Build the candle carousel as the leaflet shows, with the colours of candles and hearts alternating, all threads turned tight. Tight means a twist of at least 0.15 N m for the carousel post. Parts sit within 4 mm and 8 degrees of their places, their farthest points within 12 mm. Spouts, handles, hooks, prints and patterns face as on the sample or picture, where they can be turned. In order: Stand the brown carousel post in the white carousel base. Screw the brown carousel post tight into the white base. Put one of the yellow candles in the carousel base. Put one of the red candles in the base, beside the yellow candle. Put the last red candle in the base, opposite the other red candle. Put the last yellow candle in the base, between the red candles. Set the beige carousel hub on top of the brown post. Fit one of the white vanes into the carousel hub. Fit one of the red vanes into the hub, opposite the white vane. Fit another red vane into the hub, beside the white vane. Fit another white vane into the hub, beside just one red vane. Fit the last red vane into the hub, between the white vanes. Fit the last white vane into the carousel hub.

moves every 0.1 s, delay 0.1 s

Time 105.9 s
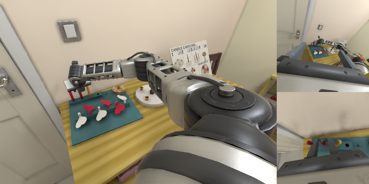C537 R413599387458573554579500561025e506546345 L412497234509517598598480495110e397559175 E442537

hold
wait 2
R500492500
R500483500
R500475500
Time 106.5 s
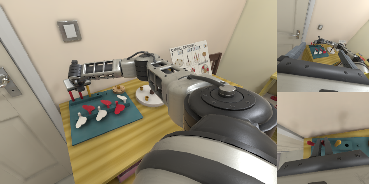C537 R413597387458573554579500561012e506545345 L412497234509517598598480495110e397559175 E442537

R501473499500501500500
R502475494500504500500
R505481489500507500500
R512488486500508500500
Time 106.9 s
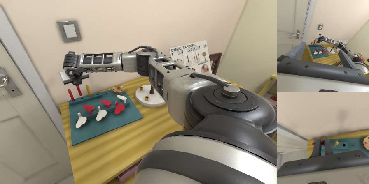C537 R414586386461573556582500558012e507541346 L412497234509517598598480495110e397559175 E442537

R521493489500509500500
R534496497500512500500
R544497506500514500500
R551498514500516500500e531495504
